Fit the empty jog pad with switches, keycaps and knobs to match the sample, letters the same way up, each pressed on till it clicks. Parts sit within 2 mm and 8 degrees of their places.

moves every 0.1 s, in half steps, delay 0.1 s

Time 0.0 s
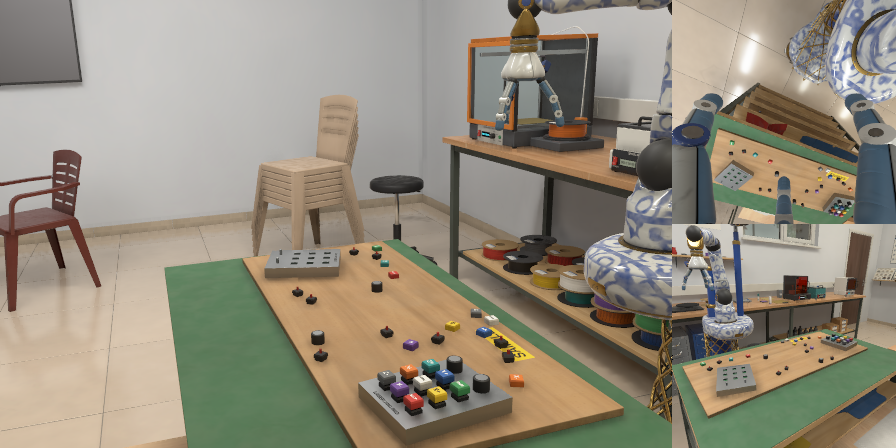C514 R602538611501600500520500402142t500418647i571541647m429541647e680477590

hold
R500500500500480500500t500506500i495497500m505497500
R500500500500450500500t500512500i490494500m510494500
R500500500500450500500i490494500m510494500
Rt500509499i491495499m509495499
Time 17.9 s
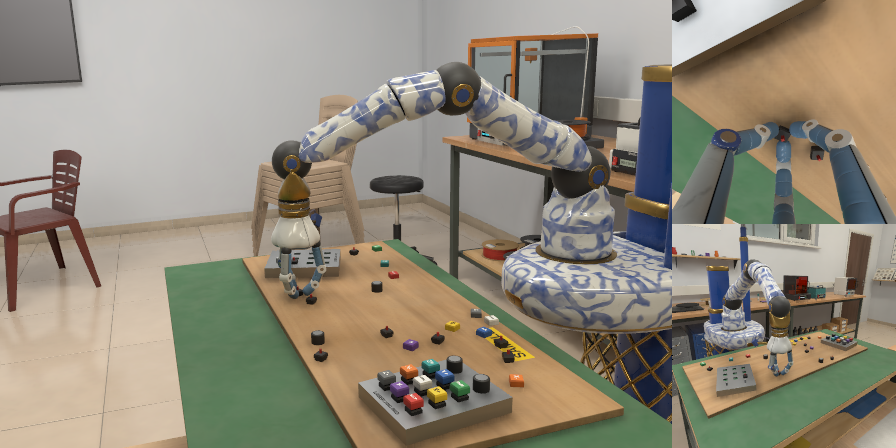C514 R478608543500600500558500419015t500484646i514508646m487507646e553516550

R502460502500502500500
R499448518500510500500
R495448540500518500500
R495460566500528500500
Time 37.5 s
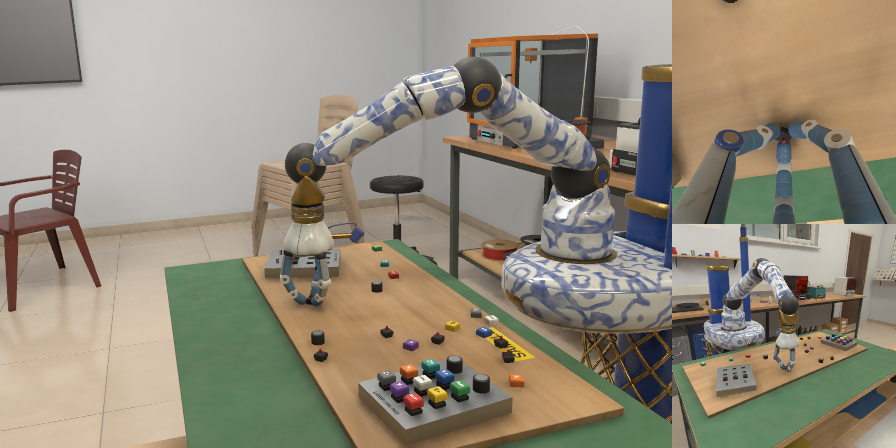C514 R485608532500600500459500409014t500486646i513507646m486508646e559513538

R500496500
R500480500
R499462504
R501450520500494500500e511480510
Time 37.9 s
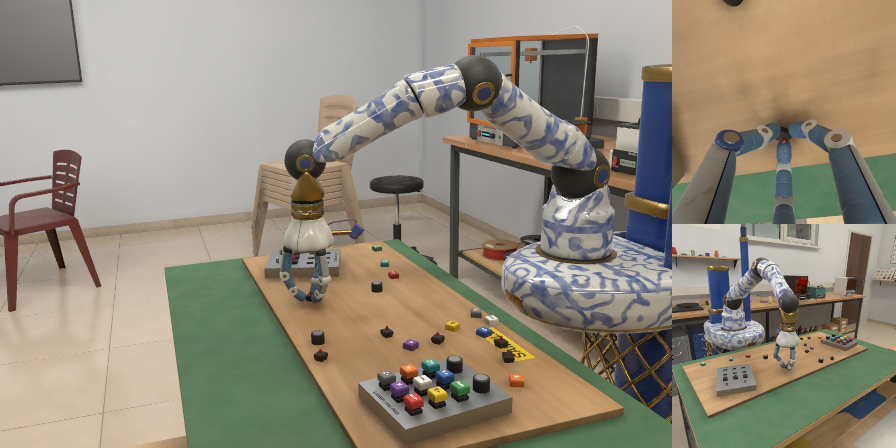C514 R485605532500600500459500409014t500486646i514507646m486508646e559513539

R499450542500488500500e509476520
R497462568500484500500e503478533
R497478591500478500500e497482544
R496490611500472500500e491486553
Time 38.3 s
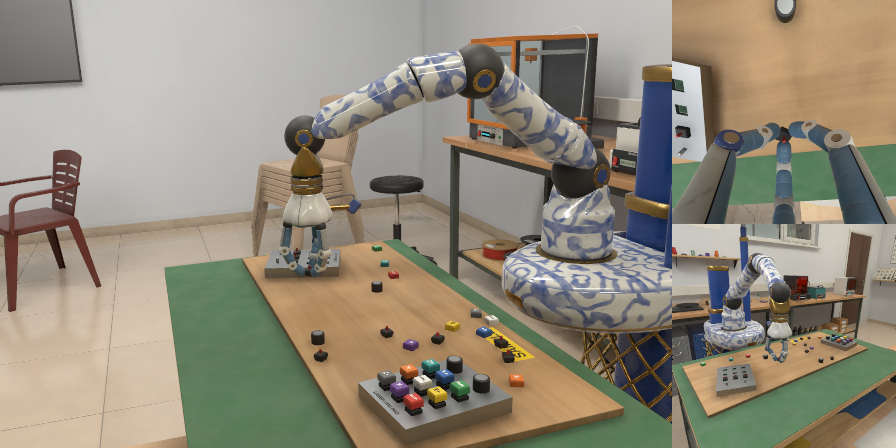C514 R484596543500600500468500405014t500486646i514507646m486508646e561508543

R496496623500468498500e486492559
R495500613502472498500
R496502595502478500500
R499506567500484500500
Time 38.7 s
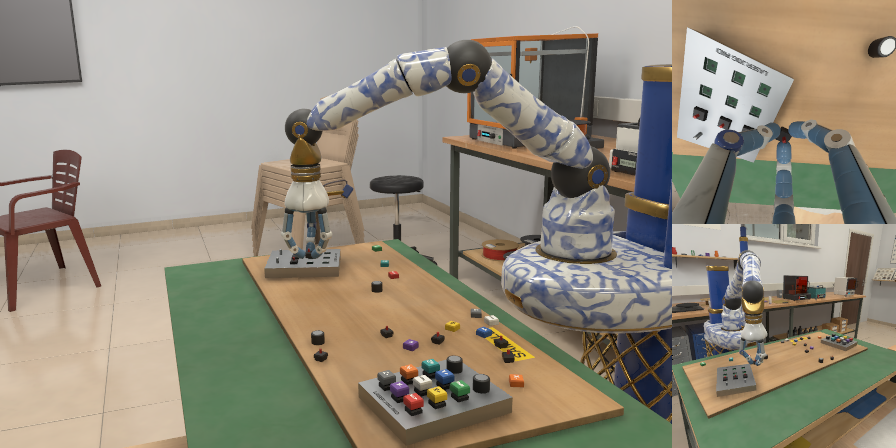C514 R483596567500600500489500401014t500486646i514507646m486508646e559506555

R499512544500488500500i492497496m508497496
R498512522502494500500
hold
R500502500
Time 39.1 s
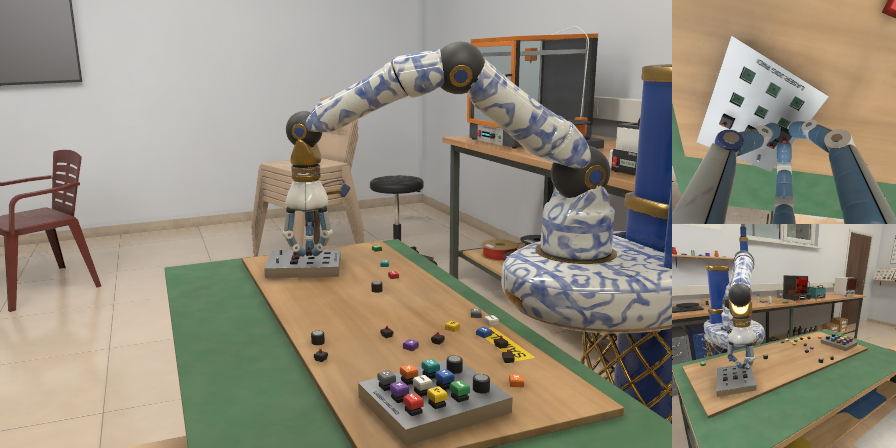C514 R482598575500600500496500400014t500487646i514507646m486509646e557507560

hold
hold
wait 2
R502510502500502500500
R502520502
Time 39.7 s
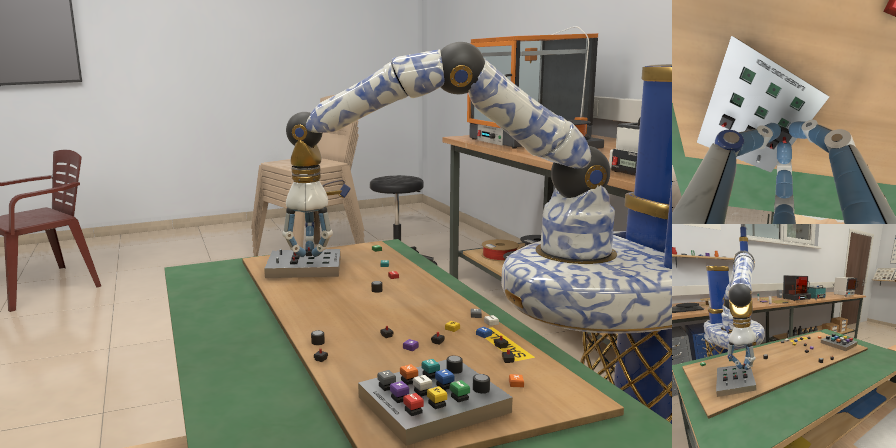C514 R482598575500600500496500400014t500487646i514508646m486509646e557507560

R500520502500502500500
R500514500
R500508500
R500504500
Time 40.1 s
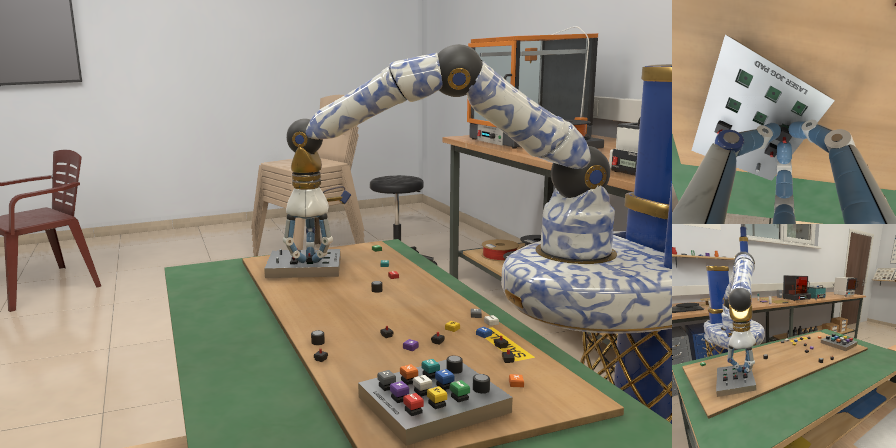C514 R482602575500600500495500400014t500487646i514508646m486509646e556508560

R500502500t500504498i491497496m509497496
hold
hold
Rt500502499i496499498m505498498
Rt500501500i499500500m500499500
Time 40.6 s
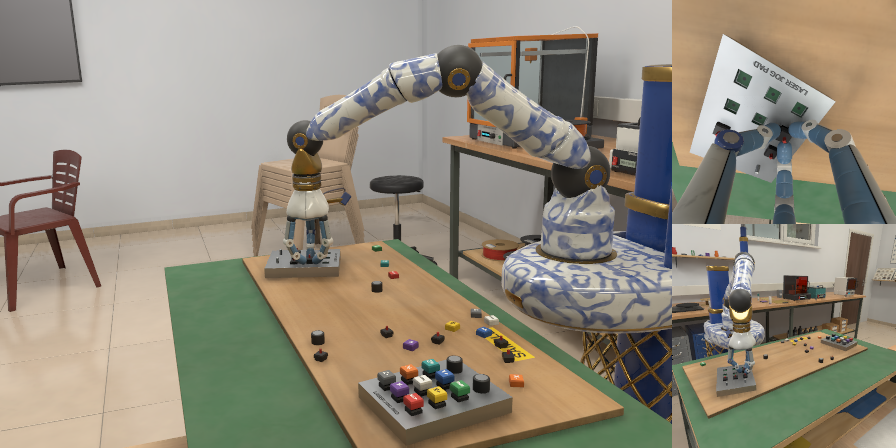C514 R482602575500600500495500400014t500487646i514507646m486509646e556508560

Rt500499500i501501500m499500500
Rt500498500i502501500m499501500
Rt500497500i502501500m498501500
Rt500497500i503501500m498502500
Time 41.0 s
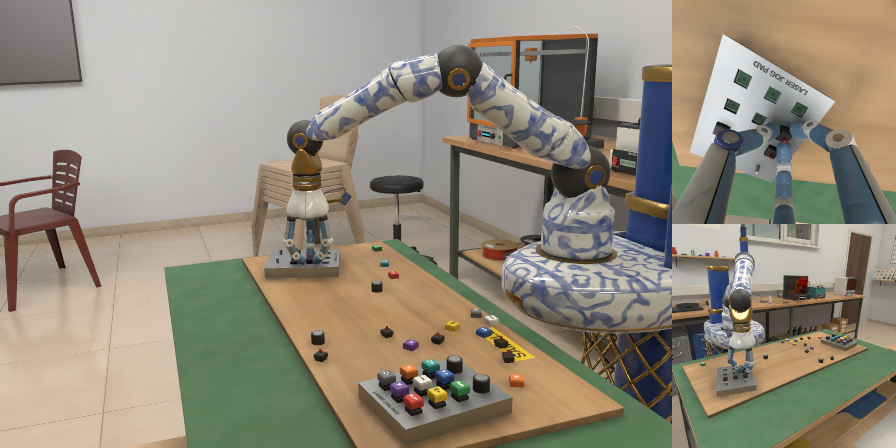C514 R482602575500600500495500400017t500485646i515508646m485509646e556508560

Rt500497500i503502500m497502500
Rt500497500
R500492500
R500474500
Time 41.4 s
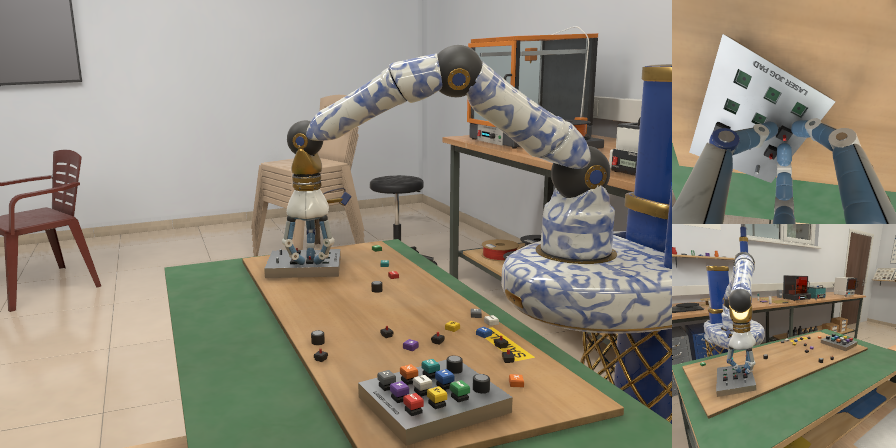C514 R482602575500600500495500400022t500483646i517509646m483511646e556508560

R500468500t500503501i498499501m503498501
R500480500i497499501
Rt500504500
Rt500506500i496498500m505497500
